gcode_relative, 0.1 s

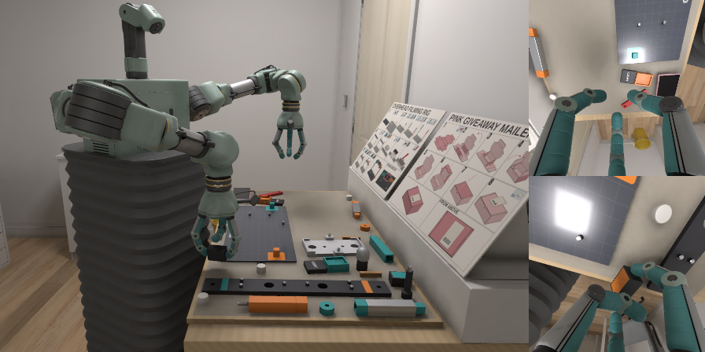R 422 -128 58, 0 -2 -100, 35 -93 2, 46, tips 0 29 102, 28 15 146, -28 14 146. L 356 357 202, 0 0 -100, -54 -84 0, 36, tips 0 26 146, 22 -13 146, -23 -13 146. Base. Camera 935 -778 455, -50 83 -25, 86 52 1

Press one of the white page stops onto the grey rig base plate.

T1 G91 G1 X4.1 Y-0.9 Z2.0 A5.4 B2.3 C0.2 S30.2
T2 G91 G1 X0.0 Y0.0 Z0.0 A0.0 B0.0 C0.0 S35.5
